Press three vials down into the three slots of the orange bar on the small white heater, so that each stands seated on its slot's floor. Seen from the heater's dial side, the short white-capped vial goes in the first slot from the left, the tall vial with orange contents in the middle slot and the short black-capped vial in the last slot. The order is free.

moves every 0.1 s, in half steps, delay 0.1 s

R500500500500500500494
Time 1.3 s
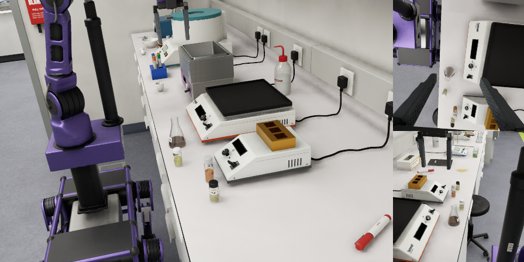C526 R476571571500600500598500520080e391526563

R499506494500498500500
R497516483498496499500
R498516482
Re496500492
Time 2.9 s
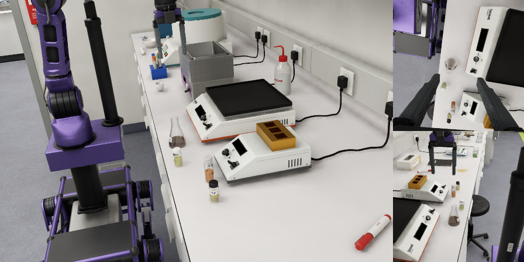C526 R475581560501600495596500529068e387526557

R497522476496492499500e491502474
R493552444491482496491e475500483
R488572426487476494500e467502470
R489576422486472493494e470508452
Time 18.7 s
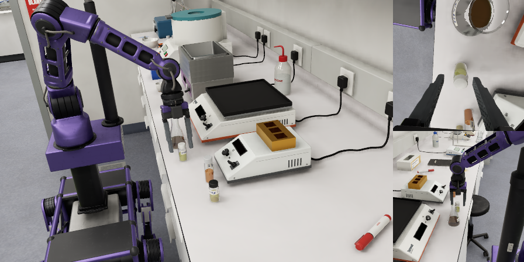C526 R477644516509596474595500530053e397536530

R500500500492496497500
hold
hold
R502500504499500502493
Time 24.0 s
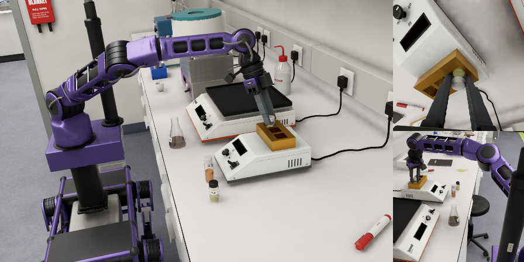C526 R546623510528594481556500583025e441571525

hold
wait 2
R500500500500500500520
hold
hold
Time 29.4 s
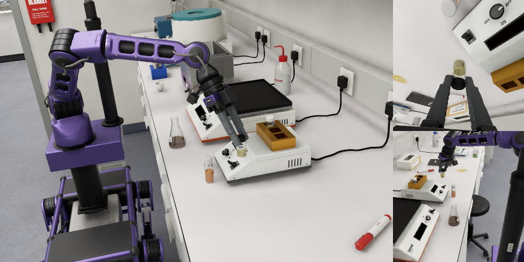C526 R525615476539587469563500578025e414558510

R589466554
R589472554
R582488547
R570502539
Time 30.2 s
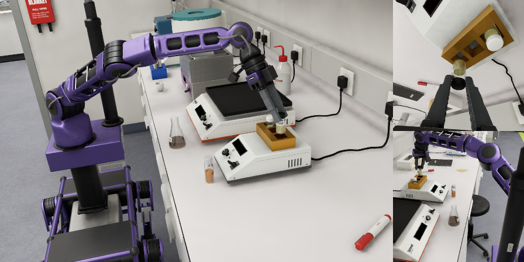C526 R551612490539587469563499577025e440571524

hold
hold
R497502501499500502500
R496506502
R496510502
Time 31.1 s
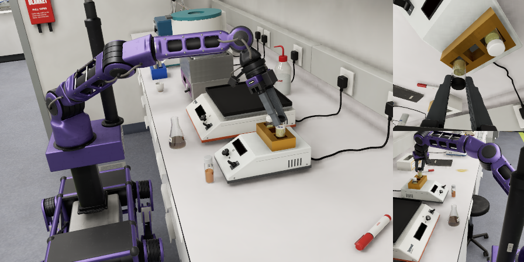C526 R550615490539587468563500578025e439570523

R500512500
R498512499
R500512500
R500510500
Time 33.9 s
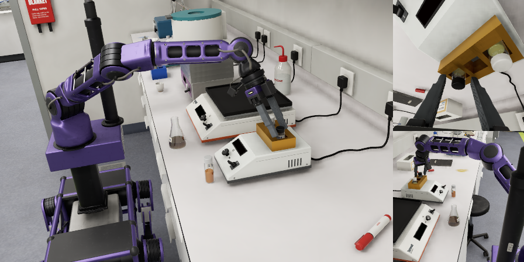C526 R548621491538587468563500577045e436569520

R435450516500502500500
R414460511500506500500
R403478506502508501500e410434489
R398496500503510499500
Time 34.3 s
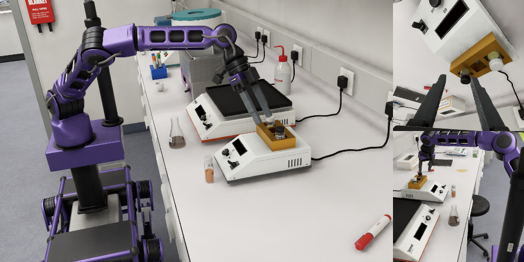C526 R533612494538586466565501576045e420554518

R398512493502510501500
R399524488502510501500
R404534484502510501500e425462509
R408542482502510501500e434470510
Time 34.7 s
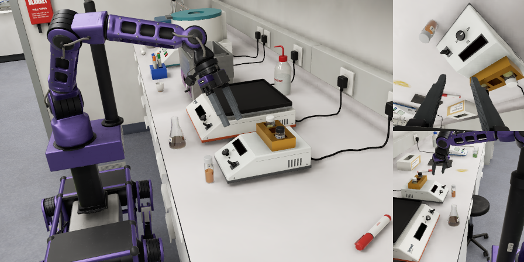C526 R512615493536586464571500571045e402543520

R418544482502508501500e446476511
R432544482502506501500e460484509
R453540484500504500500e476492503
R475530487
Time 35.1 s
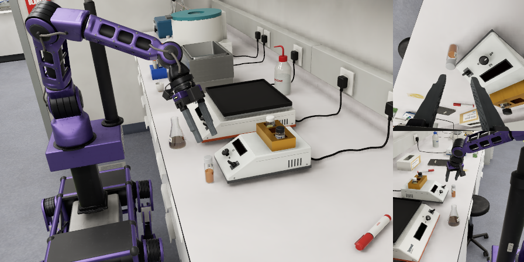C526 R495625489533586463575500567045e392539522

R490518493
hold
R500502500
hold
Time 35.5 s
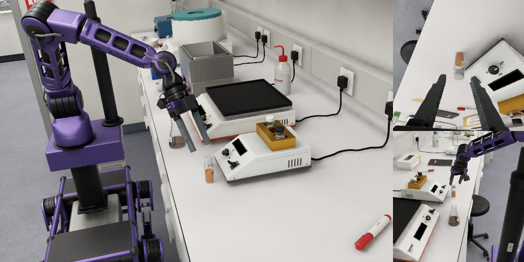C526 R493628488533586462575500566045e392539522

hold
R506516495
R514532487502502501500
R518548481
R519554479
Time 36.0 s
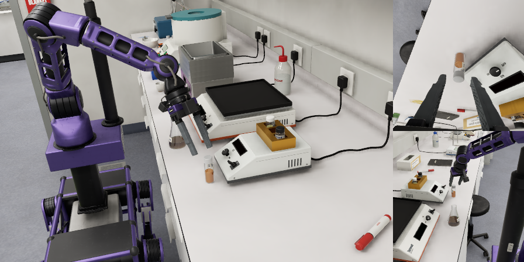C526 R495633486533587463575500566045e396542518

R517544483
R511528488
hold
R501504498
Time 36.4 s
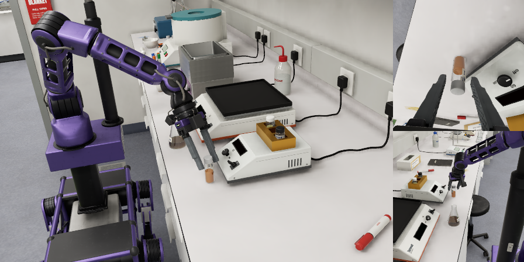C526 R498641482533587463575500566045e400546515

hold
hold
R500500500500500500460
R500496500499500502460
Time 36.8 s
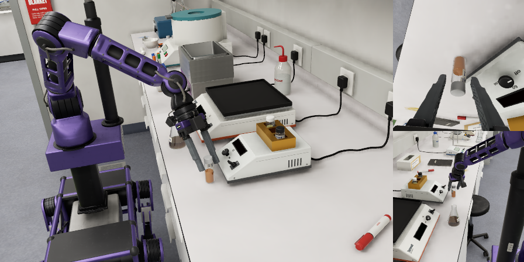C526 R498641482533587463575500566044e400546515

R500484500499500502460
R503468502500500500470
R512444504e488492506
R521422508e493490510
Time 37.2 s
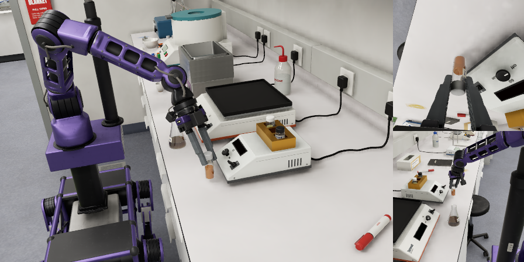C526 R499634483532587462575500566025e399545516

R539412515e509494511
R557416523e529502511
R571432527e549514507
R582442530498500499500e563522507
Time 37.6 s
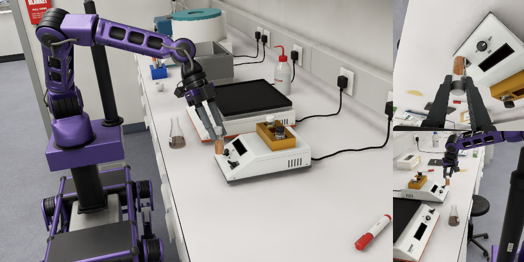C526 R510616487532587463575500566025e404545518

R591456534e577532512
R597466536e586540516
R599480537e592546522
R597490536e594552529
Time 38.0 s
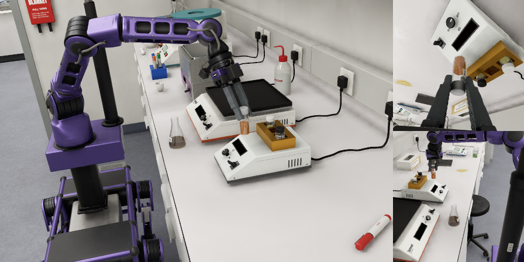C526 R531609494532587463575500566025e423554521

R588500532e586554533
R573506524497500498500e574550534
R550510515
R531510507
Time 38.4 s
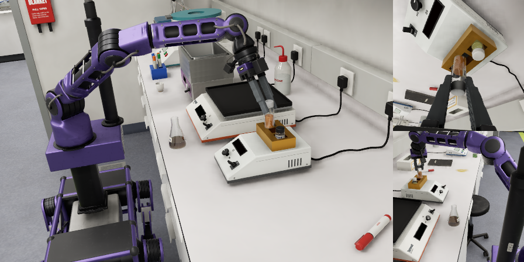C526 R546610500532587462575500566025e439565528

R513506502
R504502501500500500500
hold
hold
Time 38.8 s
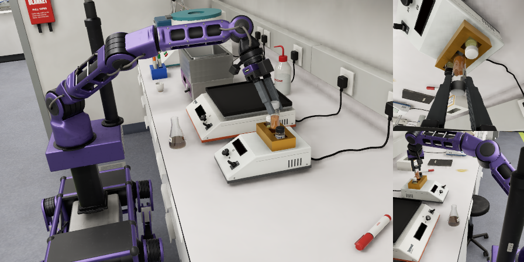C526 R548611500533587462575500566025e441566529

hold
R501504498
R502508497
R502510497
R501510498
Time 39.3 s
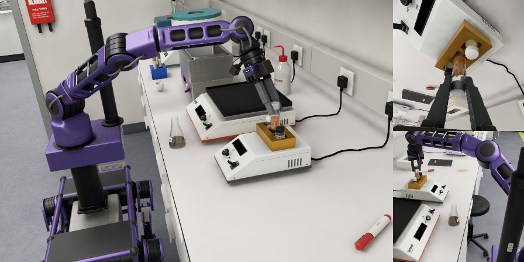C526 R548612500533587462575500566025e441567529

R498512499
R498512499
R500510500
R500510500
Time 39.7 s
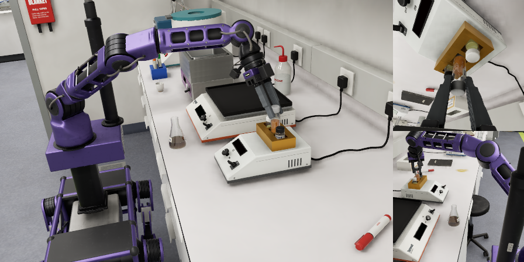C526 R548614499533587462576500566025e441567528

R500512500
R500512500
R500512500
R500510500
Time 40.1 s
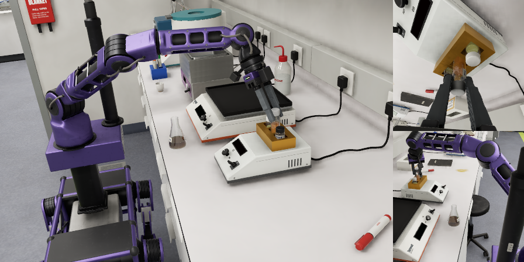C526 R548617499533587462575500566025e440567527

R500510500
R499512502
R500512500
R500512500
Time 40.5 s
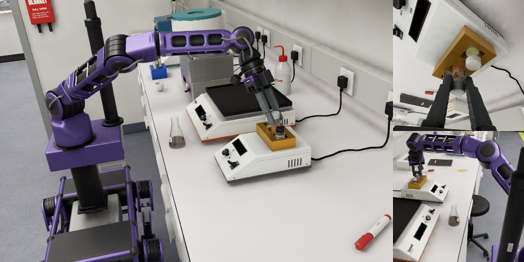C526 R548619499533587462576500566025e440567527

R500512500
R500510500
hold
R500500500
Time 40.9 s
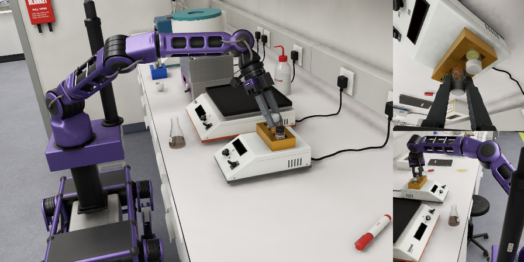C526 R548620499533587462576500566025e440567527

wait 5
R500500500500500500520
hold
R497490505
R492476512
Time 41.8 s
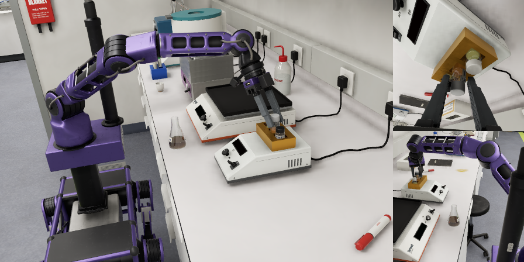C526 R548620500533587462576500566045e440567527

R484454520
R477438526500500500535
R475436526
R478444524
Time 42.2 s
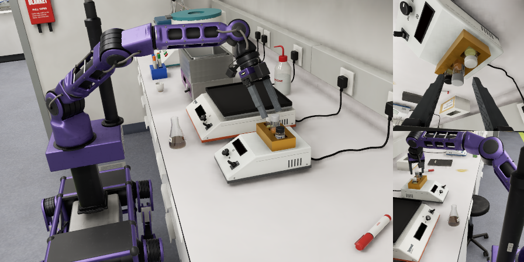C526 R544610504533586462575500566066e436560529

R486460517
R490474510
R495490504
hold
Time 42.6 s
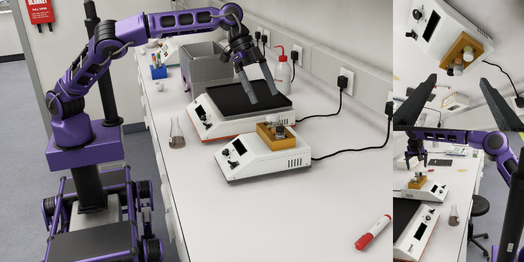C526 R541602508533586462575500566080e434557531

hold
hold
hold
hold
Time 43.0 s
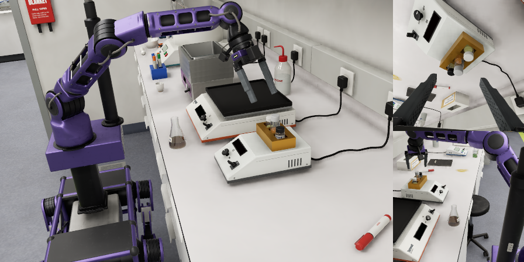C526 R541602508533586462575500566080e434557531

hold
hold
hold
hold
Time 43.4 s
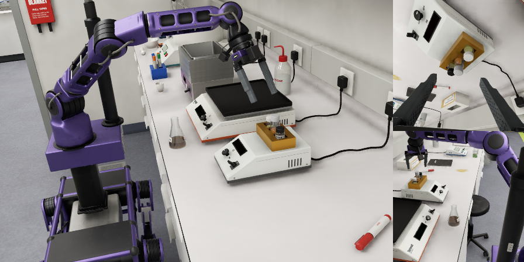C526 R541602508533587462575500566080e434557531

done
